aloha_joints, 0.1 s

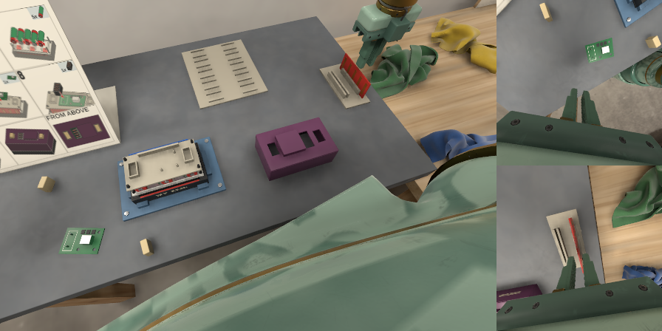R joints 81 83 -81 96 -124 103 -9, 410 -510 83, -1 0 -100, -17 -99 0, 15. L joints 94 74 -88 136 125 -111 41, 333 293 123, -1 1 -100, -84 -54 0, 10. Torso joints 355. Base. Head -29 62. Camera 116 -31 472, 41 -23 -88, -48 -88 0
[1.632, 1.286, -1.534, 2.371, 2.188, -1.930, 0.709, 0.09, 1.418, 1.441, -1.414, 1.673, -2.172, 1.792, -0.154, 0.13, 0.355, 0.000, 0.000, 0.000, -0.501, 1.083]

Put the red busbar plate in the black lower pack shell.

[1.632, 1.285, -1.534, 2.371, 2.188, -1.930, 0.710, 0.09, 1.404, 1.441, -1.416, 1.675, -2.167, 1.766, -0.140, 0.13, 0.354, 0.000, 0.000, 0.000, -0.501, 1.082]
